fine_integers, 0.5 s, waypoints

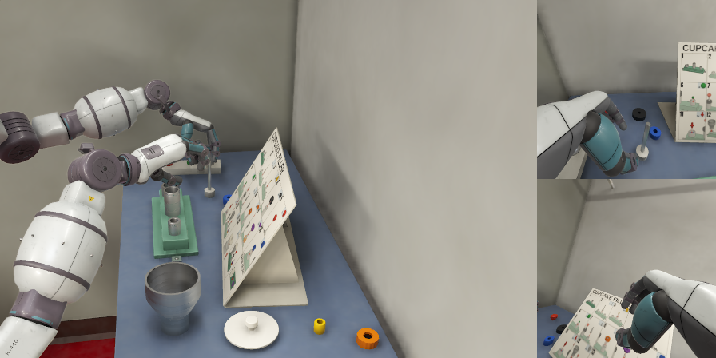R 699 12 313, 53 46 -71, 79 4 61, 40, tips 22 28 153, 33 88 154, 9 88 155. L 837 494 110, 2 -53 -85, -100 -5 0, 32, tips 21 -22 153, 21 -94 154, 8 -54 93. Base. Camera 491 -1195 914, 28 84 -45, 95 -31 3
69945,1218,31269,17641,21659,11288,4011,2164,2774,15278,3349,8823,15440,922,8828,15467,83703,49450,11017,19563,-18654,5576,3189,2146,-2175,15303,2145,-9402,15437,811,-5406,9257,0,0,0

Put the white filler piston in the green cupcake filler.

69270,7605,20343,14528,24534,7427,4070,2176,2734,15284,3348,8848,15445,917,8862,15403,84089,49127,8216,19525,-19684,4812,3210,2152,-2160,15301,2087,-9409,15444,800,-5409,9272,1,-4,0
